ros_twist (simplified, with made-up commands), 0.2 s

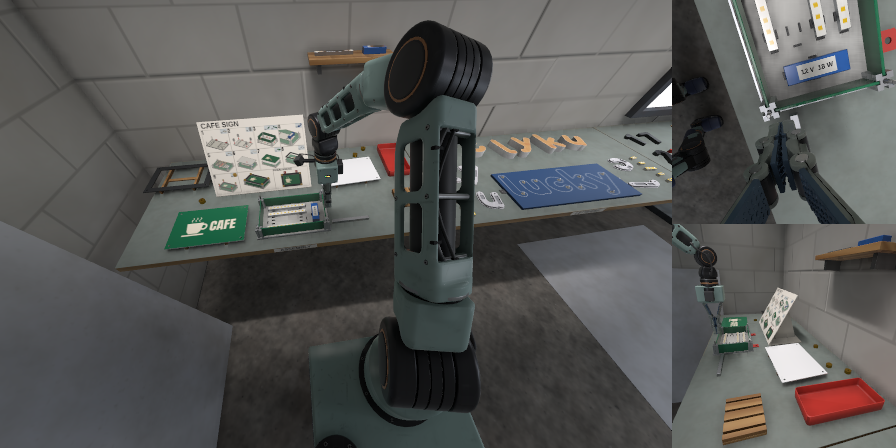R 559 70 129, 0 0 -100, 100 0 0, 0. Base. Head -8 50. Camera -4 124 691, 63 -9 -77, -15 -99 0

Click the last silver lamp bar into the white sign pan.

twist: {linear: {x: 0.004, y: -0.068, z: 0.032}, angular: {x: 0.00, y: 0.00, z: 0.00}}
gripper: {position: 0.029}
cmd_vel: {linear: {x: 0.000, y: 0.000}, angular: {z: 0.00}}
head: {pan: 0.00, tilt: 0.00}
